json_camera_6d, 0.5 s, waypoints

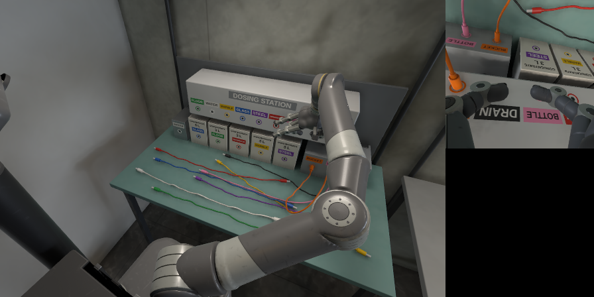R 341 -57 929, 9 44 89, -97 -17 18, 30, tips 0 -28 158, 30 124 157, 0 26 160, -30 125 157. Base. Camera 1648, -2 -76 -65
{"arm": {"position": [0.341, -0.057, 0.929], "rotation": [-0.230, 0.882, -0.412, -0.969, -0.167, 0.184], "gripper": 0.030, "thumb": [0.000, -0.028, 0.158], "index": [0.030, 0.124, 0.157], "middle": [0.000, 0.026, 0.160], "ring": [-0.030, 0.125, 0.157]}, "base": [0.000, 0.000, 0.000]}

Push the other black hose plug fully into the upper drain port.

{"arm": {"position": [0.176, -0.035, 1.039], "rotation": [-0.106, 0.888, -0.448, -0.994, -0.082, 0.072], "gripper": 0.031, "thumb": [0.000, -0.028, 0.158], "index": [0.030, 0.124, 0.157], "middle": [0.000, 0.026, 0.160], "ring": [-0.030, 0.125, 0.157]}, "base": [0.000, 0.000, 0.000]}
